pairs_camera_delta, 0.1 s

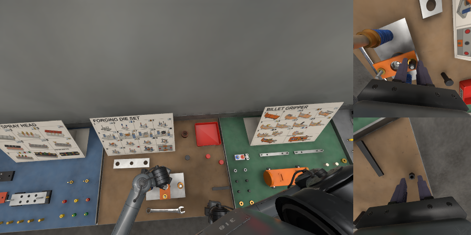R 180 484 823, 0 36 93, -11 93 -36, 30. L -68 324 842, 0 37 93, 43 -84 33, 26. Base. Head -29 69. Camera 995, 0 -36 -93

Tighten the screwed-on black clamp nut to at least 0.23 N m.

R: position x=+0 y=+0 z=+0 | L: position x=+0 y=+0 z=-1 rotation rx=+0.5 ry=-10.0 rz=-25.6 | base forward=+0 left=+0 turn_left=+0.0
